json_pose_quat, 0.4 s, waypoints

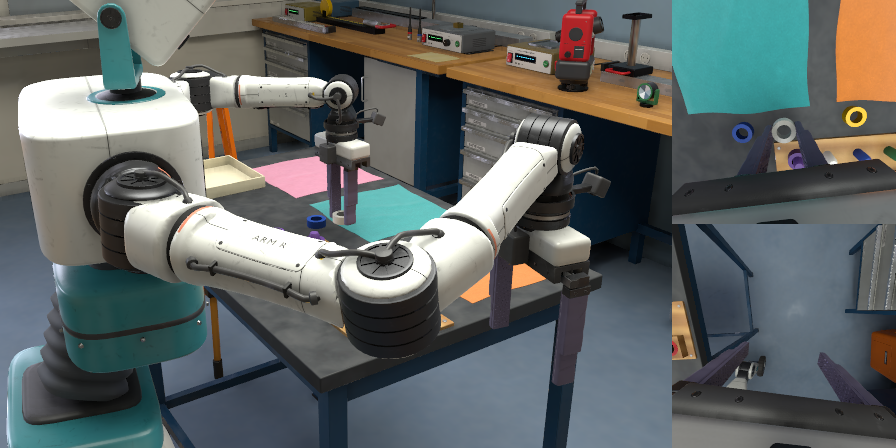R 485 -355 115, 0 0 -100, 0 -100 0, 128. L 507 347 24, 0 0 -100, 26 -97 0, 40. Base. Camera -26 -1048 628, 32 86 -39, 93 -35 -2
{"right": {"position": [0.485, -0.355, 0.115], "rotation": [0.000, 1.000, 0.000, 0.000], "gripper": 0.128}, "left": {"position": [0.507, 0.347, 0.024], "rotation": [0.000, 0.992, 0.129, -0.001], "gripper": 0.040}, "base": [0.000, 0.000, 0.000]}

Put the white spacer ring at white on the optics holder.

{"left": {"position": [0.484, 0.310, 0.060], "rotation": [0.000, 0.993, 0.118, -0.003], "gripper": 0.035}}
